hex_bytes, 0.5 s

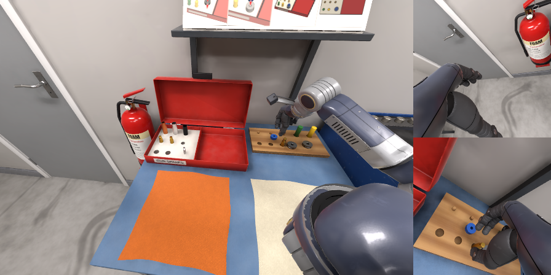R 297 388 477, 0 100 0, 21 0 98, 30, tips 15 24 124, 24 69 125, 7 69 125, -10 41 66, -21 39 60. L -480 175 208, 0 100 0, 41 0 -91, 96, tips 15 12 123, 21 -106 124, 4 -106 125, -13 -107 122, -28 -104 102. Base. Head -24 42. Camera 1353, 0 67 74, 100 0 0

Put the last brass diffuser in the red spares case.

62D8AC9BB800800800B04800800800800800800800800800800800800800800800800800800800800800000800800800800800800800800800800800800800800800800800800800800
